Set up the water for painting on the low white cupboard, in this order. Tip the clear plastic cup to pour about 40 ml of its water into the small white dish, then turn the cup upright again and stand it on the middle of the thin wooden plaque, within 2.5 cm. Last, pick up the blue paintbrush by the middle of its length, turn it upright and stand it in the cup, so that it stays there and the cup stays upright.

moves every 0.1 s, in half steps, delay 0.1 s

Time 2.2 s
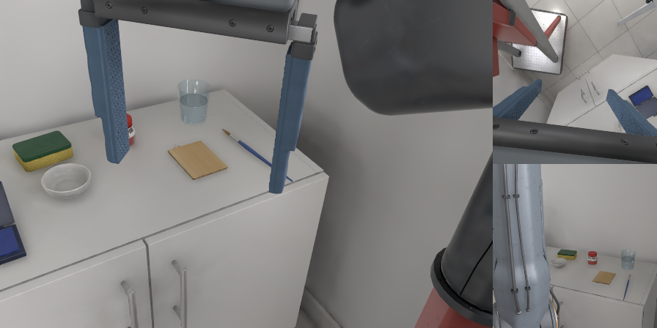C536 R493562328501600500402501521128e595479304

hold
R501502506500502500500
R502506516498506502500
R501514536497512506500
R504520558497518508495
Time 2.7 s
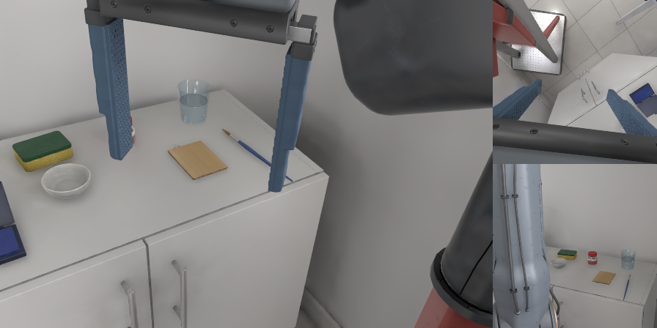C536 R493563331499600499403499524128e595479304

R503528578495524511500
R505532590495530513497
R505536598495532515500
R505534598495532515500
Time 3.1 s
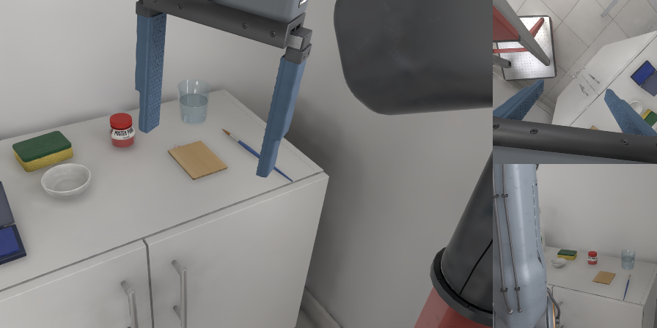C536 R494570349490599495410493543120e593479303

R504534600495532515500
R504534600495534515495
R504536602495534515500
R506536602495532515497
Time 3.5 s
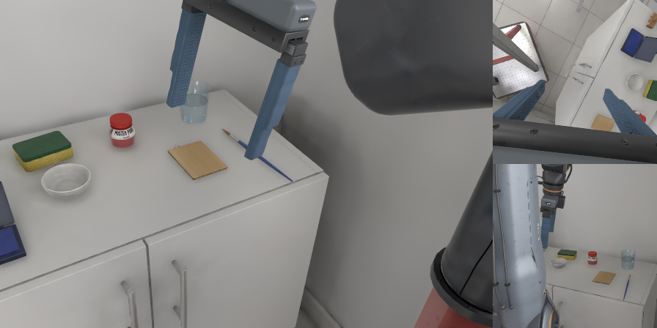C536 R495578371478597494425487564115e587479306

R504534602495532515500
R504534602495532515500
R504534602495534515500
R506534604495534515495
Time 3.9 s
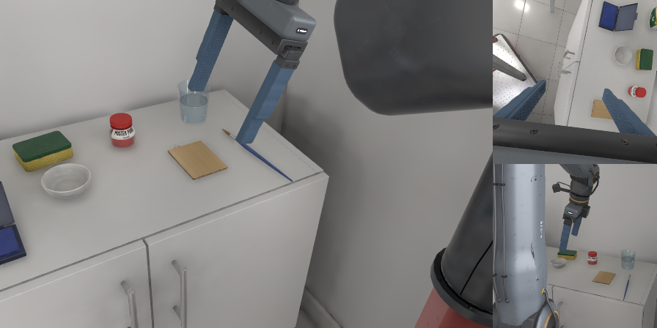C536 R496585393466594496444483581112e580480315

R504534602495532515500
R504534604495532515500
R504534602495534515500
R504534604496534516495
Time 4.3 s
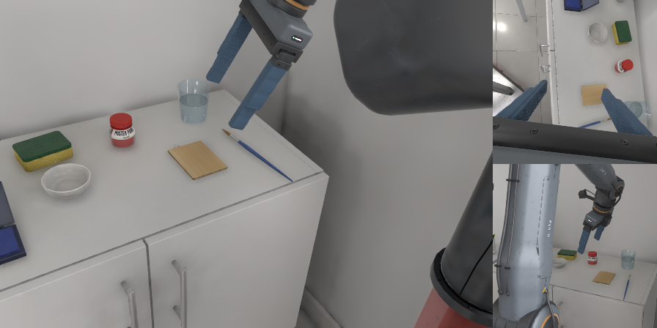C536 R497593416456590501468483593107e574482329

R506534602495532515500
R506534604493532515497
R504534604493534515500
R506534604495534515500
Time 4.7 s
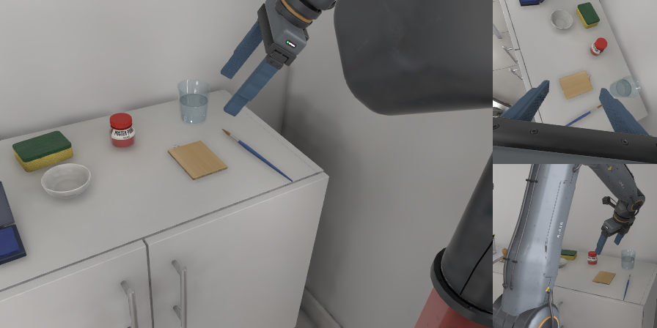C536 R499601438447584509494486599099e571488344

R506532604495532515500
R506534606496532516496
R501536598496534516500
R494538589495534515500
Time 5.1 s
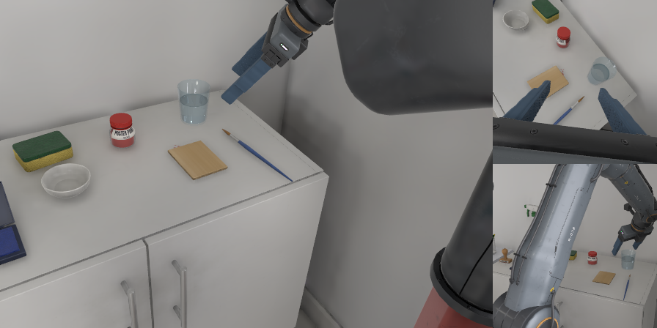C536 R500608461441579519520492598095e569496360

R485540576495532513500
R477540556495528513500
R475532533497520510500
R479520516499512506500
